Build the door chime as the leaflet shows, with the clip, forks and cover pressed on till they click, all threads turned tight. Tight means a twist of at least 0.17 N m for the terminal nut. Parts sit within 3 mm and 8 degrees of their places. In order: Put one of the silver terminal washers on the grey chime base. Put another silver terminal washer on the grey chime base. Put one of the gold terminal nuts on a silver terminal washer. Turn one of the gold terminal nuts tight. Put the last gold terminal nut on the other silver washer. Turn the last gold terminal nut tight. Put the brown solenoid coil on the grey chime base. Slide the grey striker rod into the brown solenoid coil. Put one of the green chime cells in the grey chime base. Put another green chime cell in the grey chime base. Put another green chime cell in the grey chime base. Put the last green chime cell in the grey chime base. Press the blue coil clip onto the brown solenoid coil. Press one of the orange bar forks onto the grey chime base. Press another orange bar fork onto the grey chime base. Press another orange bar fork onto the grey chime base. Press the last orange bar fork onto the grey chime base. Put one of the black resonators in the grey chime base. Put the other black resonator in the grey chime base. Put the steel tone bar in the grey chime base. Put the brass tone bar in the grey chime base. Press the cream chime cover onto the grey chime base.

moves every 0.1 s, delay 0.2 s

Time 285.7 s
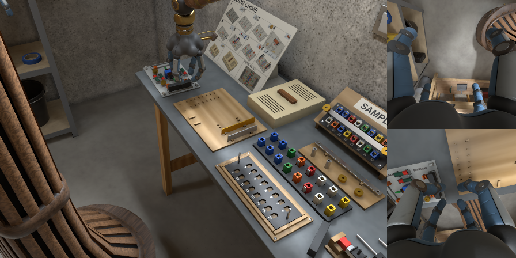C542 R493669516501600501446502416048t500467679i533500679m500534679r466500679e547548442 L289628576500600500598500479195t500610679i610500679m500390679r390500679e392565570

R531500444501524501500e510497433
R530500444501525501500
R531500444500526501500
R531500443500526500500
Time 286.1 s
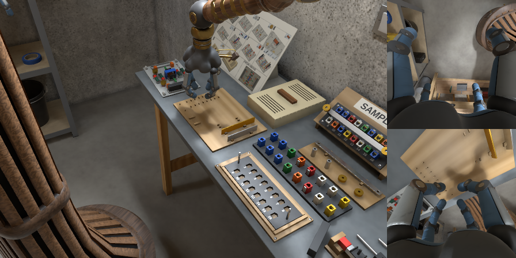C542 R509669488500600504418502443048t500466679i534500679m500534679r466500679e554547402 L290627576500600500598500479195t500610679i610500679m500390679r390500679e392564570

R531500444501527500500
R531500444502528500500
R530499444501528499500
R530499445501528499500
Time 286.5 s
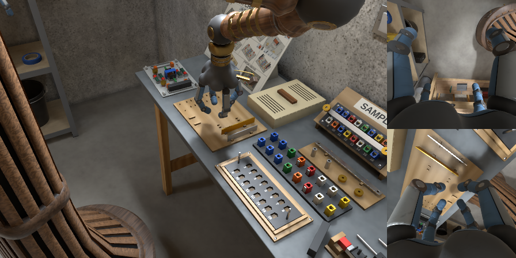C542 R521670466501600506403502476048t500466679i534500679m500534679r466500679e551546378 L290627576500600500598500479195t500610679i610500679m500390679r390500679e392564570

R530500446501528499500
R530500445501528499500
R530499444501528499500
R530499444501528499500
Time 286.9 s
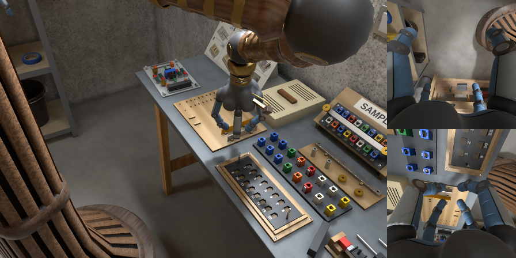C542 R534670442504600507402503520048t500466679i534500679m500534679r466500679e539544348 L290627576500600500598500479195t500610679i610500679m500390679r390500679e392564570

R530499445501527498500e473488466
R531499446500526498500e482478478
R530499446500525499500e488469486
R530499446501525498500e489471489
